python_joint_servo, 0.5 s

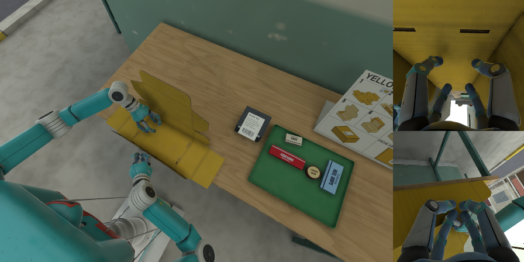R joints 28 27 -47 134 20 -70 9, 382 -7 874, 53 64 -55, 13 58 81, 15, tips 0 -15 123, 11 0 123, 0 13 122, -11 0 123. L joints 59 22 -37 72 78 -82 -94, 535 36 843, -5 -57 -82, 72 54 -43, 51, tips 0 38 125, 43 0 126, 0 -26 123, -26 0 124. Torso joints 389. Base. Camera 337 -332 1632, 32 22 -92, 49 -87 -4
right.servo_j([0.496, 0.471, -0.818, 2.336, 0.357, -1.224, 0.163])
right.gripper.move(0.015)
right.move_thumb(0.000, -0.015, 0.123)
right.move_index(0.011, 0.000, 0.123)
right.move_middle(0.000, 0.013, 0.122)
right.move_ring(-0.011, 0.000, 0.123)
left.servo_j([1.022, 0.389, -0.647, 1.249, 1.363, -1.435, -1.637])
left.gripper.move(0.051)
left.move_thumb(0.000, 0.038, 0.125)
left.move_index(0.043, 0.000, 0.126)
left.move_middle(0.000, -0.026, 0.123)
left.move_ring(-0.026, 0.000, 0.124)
torso.move(0.389)
base.move(0.000, 0.000, 0.000)

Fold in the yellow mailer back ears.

right.servo_j([0.769, 0.492, -0.671, 2.276, 0.777, -1.590, 0.085])
right.gripper.move(0.045)
right.move_thumb(0.000, -0.030, 0.123)
right.move_index(0.029, 0.000, 0.123)
right.move_middle(0.000, 0.029, 0.123)
right.move_ring(-0.029, 0.000, 0.123)
left.servo_j([0.988, 0.622, -0.536, 1.461, 1.464, -1.503, -1.665])
left.gripper.move(0.043)
left.move_thumb(0.000, 0.029, 0.124)
left.move_index(0.028, 0.000, 0.124)
left.move_middle(0.000, -0.028, 0.123)
left.move_ring(-0.027, 0.000, 0.124)
torso.move(0.390)
